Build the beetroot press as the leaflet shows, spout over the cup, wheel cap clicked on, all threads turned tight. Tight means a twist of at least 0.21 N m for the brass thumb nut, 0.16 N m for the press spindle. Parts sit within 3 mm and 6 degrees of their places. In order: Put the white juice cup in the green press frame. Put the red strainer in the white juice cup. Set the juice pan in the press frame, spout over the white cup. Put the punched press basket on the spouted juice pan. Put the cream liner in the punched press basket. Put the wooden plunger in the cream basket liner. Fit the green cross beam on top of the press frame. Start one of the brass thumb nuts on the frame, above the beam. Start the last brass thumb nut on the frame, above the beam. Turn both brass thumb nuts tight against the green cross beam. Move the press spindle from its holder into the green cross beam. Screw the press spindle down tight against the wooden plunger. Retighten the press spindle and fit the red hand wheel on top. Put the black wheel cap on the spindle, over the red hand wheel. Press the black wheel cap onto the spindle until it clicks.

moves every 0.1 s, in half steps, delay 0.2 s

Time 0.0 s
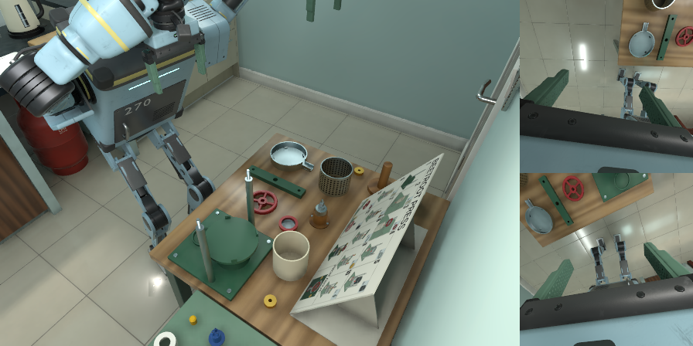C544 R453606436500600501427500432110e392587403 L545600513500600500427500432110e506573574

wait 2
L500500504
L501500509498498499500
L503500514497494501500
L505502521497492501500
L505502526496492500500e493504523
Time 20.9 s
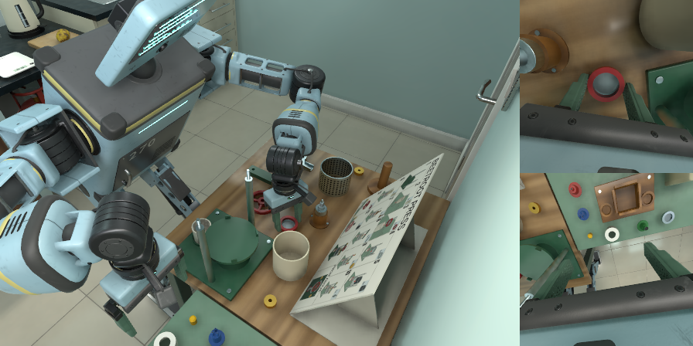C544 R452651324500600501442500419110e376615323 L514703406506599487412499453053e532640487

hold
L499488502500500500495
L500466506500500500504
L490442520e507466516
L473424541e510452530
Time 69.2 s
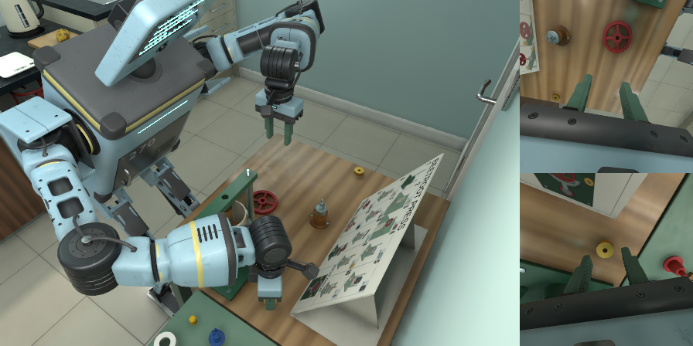C544 R501696349500600500496500400046e425633336 L509651436499600500418499557044e530601510

R499540504498500499500
R501540503
R501530503
R500516500
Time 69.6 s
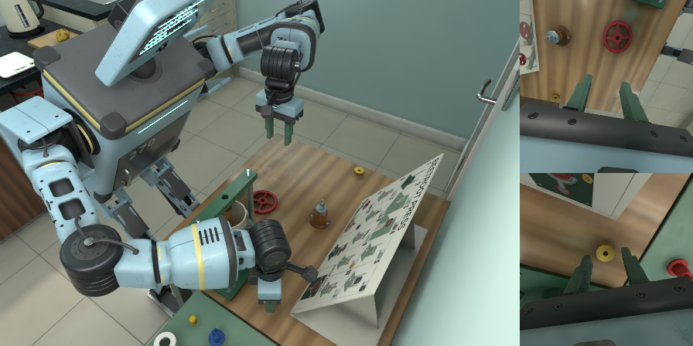C544 R501703350500600499496499400046e425636336 L509651436499600500418499557044e530601510

hold
hold
R500500500500500500460
R500500500500500500460
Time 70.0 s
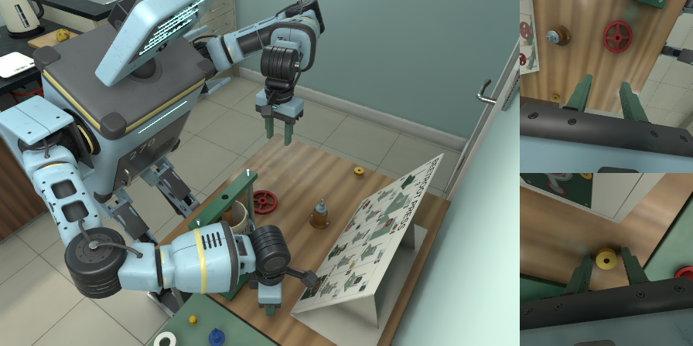C544 R501705350500600499496499400045e426637337 L509651436499600500418499557044e530601510

R500500500500500500461
hold
R500496500
R500478500
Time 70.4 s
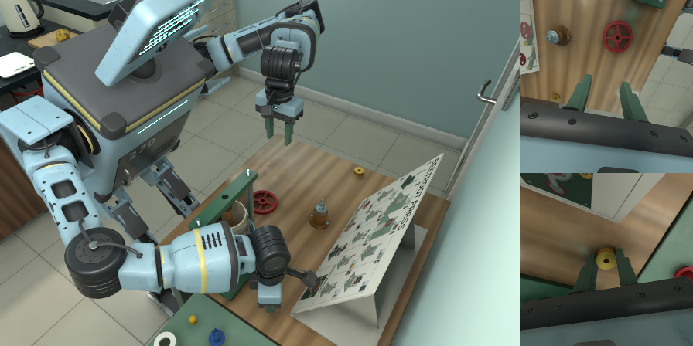C544 R501705350500600499496499400028e426637337 L509651436499600500418499557044e530601510

R499452502e500468496
R495420502
R492396505
R486386508
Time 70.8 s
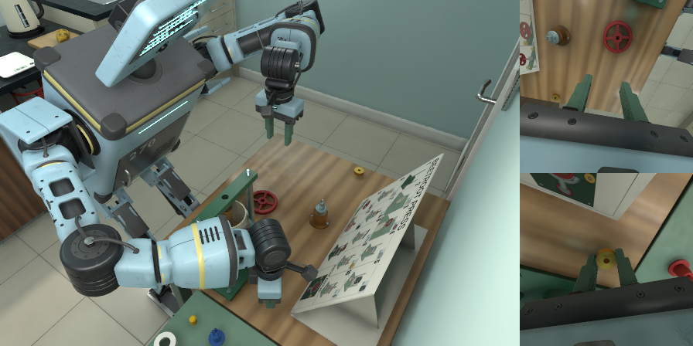C544 R500695350500600499496499400028e425631335 L509651436499600500418499557044e530601510

R481388510
R473390513
R468390518
R460394521
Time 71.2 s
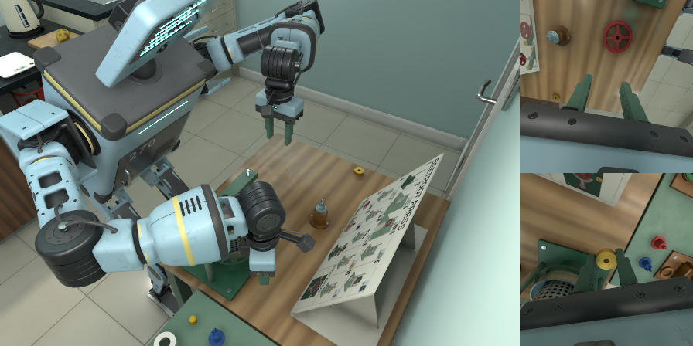C544 R496670352500600499496499400028e421619334 L509651436499600500418499557044e530601510

R452398524e470448495
R441406526e462446494
R431416529
R418436529
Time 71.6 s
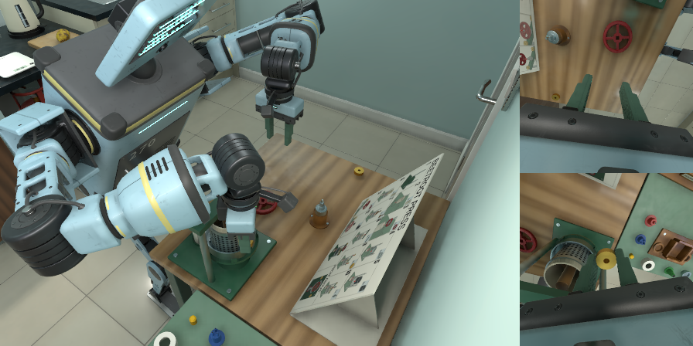C544 R486647358501600499496499400028e414608332 L509651436499600500418499557044e530601510

R414456529
R429484524
R451502516
R476508508
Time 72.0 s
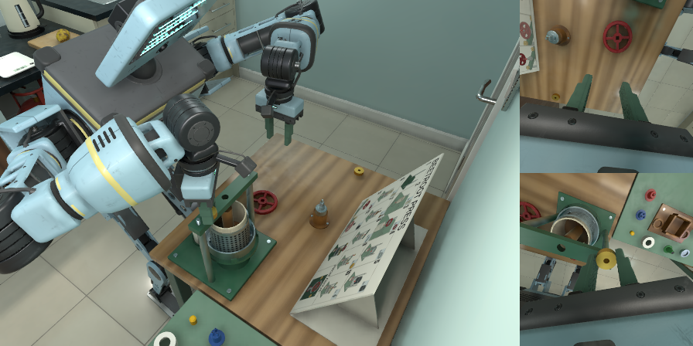C544 R468637364500600499496499400028e403604329 L509651436499600500418499557044e530601510

hold
hold
hold
R500514500
R500528500
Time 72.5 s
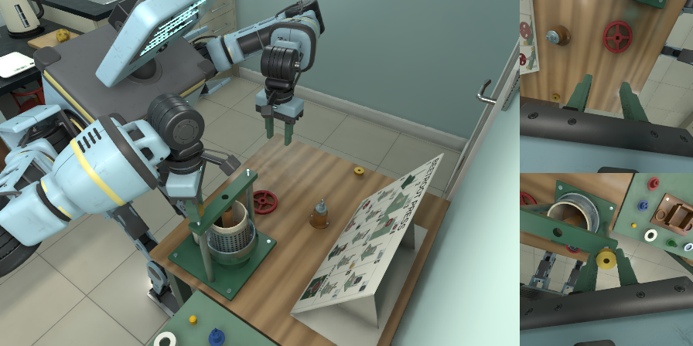C544 R466638365500600500496500400028e401605328 L509651436499600500418499557044e530601510

R500530500
R500522500
R500512500e498500499
Re496492500
